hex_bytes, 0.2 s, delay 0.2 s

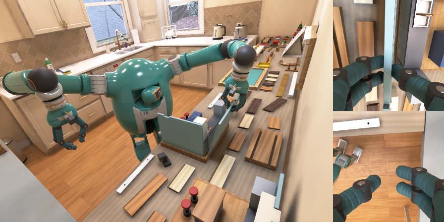R -373 362 472, 1 100 0, -59 0 -81, 18, tips 0 -18 146, 12 17 147, -12 17 146. L 235 410 666, -10 98 17, -79 -18 59, 2, tips 0 10 145, 12 -10 145, -12 -9 146. Base. Camera 639, -7 51 86, 99 13 0

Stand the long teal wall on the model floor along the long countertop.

800800800800800800DA48008008008008008008008008008088388117F1800804FFF800800800800800800800800800800800800
